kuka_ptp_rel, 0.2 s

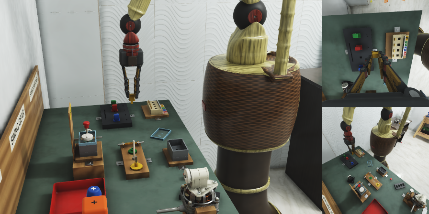R joints 2 13 38 103 1 25 -97, 503 -13 105, 1 1 -100, -100 -7 -1, 20. Torso joints 262. Camera 558 1353 605, -12 -92 -38, -99 13 0

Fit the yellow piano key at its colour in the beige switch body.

PTP_REL {A1 3.46, A2 -4.06, A3 1.84, A4 5.40, A5 0.09, A6 -3.14, A7 -3.54}
GRIP(0.0)
